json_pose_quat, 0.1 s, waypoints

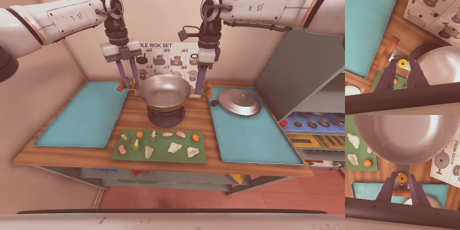R 566 -115 184, 0 0 -100, 99 -17 0, 35. L 597 185 184, -1 1 -100, 55 -84 -1, 35. Base. Head 0 50. Camera 147 0 493, 64 0 -77, 0 -100 0
{"right": {"position": [0.566, -0.115, 0.184], "rotation": [0.001, -0.764, -0.645, 0.000], "gripper": 0.035}, "left": {"position": [0.597, 0.185, 0.184], "rotation": [0.007, -0.959, -0.284, 0.001], "gripper": 0.035}, "base": [0.000, 0.000, 0.000], "head": [-0.001, 0.874]}

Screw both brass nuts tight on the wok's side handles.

{"right": {"position": [0.565, -0.114, 0.185], "rotation": [0.000, -0.761, -0.648, -0.002]}, "left": {"rotation": [0.009, -0.958, -0.288, 0.004]}, "head": [0.005, 0.870]}
